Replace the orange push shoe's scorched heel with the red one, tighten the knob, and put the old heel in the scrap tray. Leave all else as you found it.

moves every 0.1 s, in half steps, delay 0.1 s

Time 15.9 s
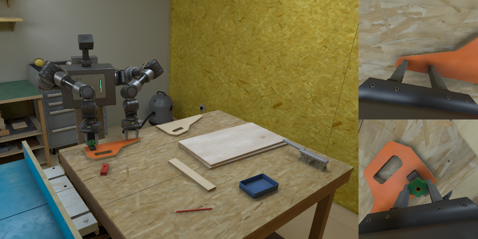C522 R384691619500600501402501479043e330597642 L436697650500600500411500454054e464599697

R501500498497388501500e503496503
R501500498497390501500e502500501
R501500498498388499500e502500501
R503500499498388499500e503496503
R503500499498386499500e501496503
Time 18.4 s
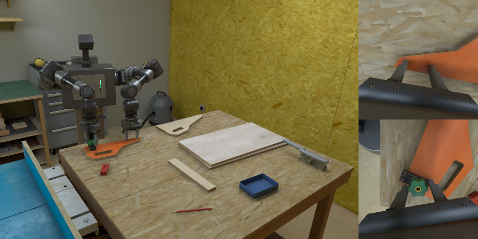C522 R384691619500600500580500440053e330597642 L436697650500600500411500454054e464599697

R501502498500612500500
R501502498500612500500
R500502500500612500500
R500500500500612500500
R500500500500612500500e499512496
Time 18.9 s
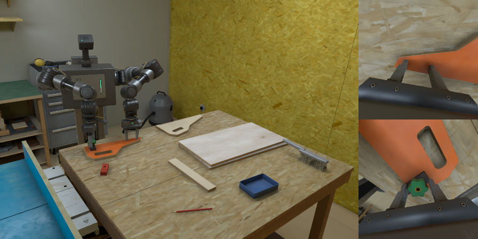C522 R384691619500600500498500400053e329603639 L436697650500600500411500454054e464599697

R503502499500610500500e502500501
R503502499500610500500e502500501
R501502498500612500500e500500500
R500500500500612500500e500500500
R500500500500612500500e500500500
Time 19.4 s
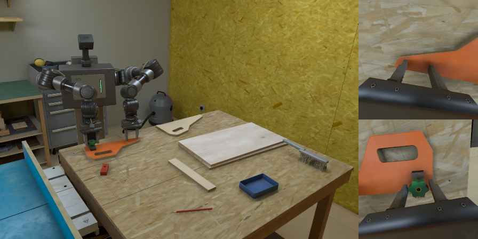C522 R385691619500600500413500451053e328605638 L436697650500600500411500454054e464599697

R501502498500612500500e502500501
R501502498500612500500e502500501
R501500498500612500500e500500500
R500500500500612500500e500500500
R500500500500612500500e497496501
